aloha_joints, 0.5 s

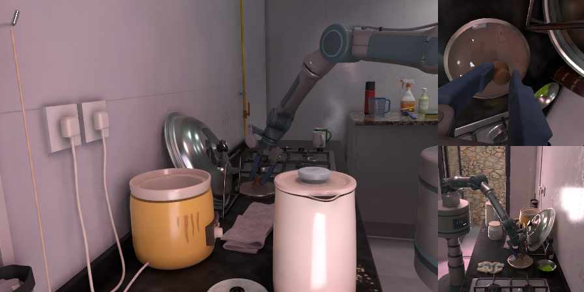R joints -1 72 63 31 27 31, 813 73 59, 35 24 -91, 75 51 42, 33. Torso joints 313. Camera -283 811 436, 87 -47 -19, -48 -88 -4
[-0.019, 1.263, 1.094, 0.545, 0.467, 0.544, 0.36, 0.313]

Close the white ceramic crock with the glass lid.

[0.007, 1.175, 1.169, 0.545, 0.487, 0.521, 0.00, 0.313]
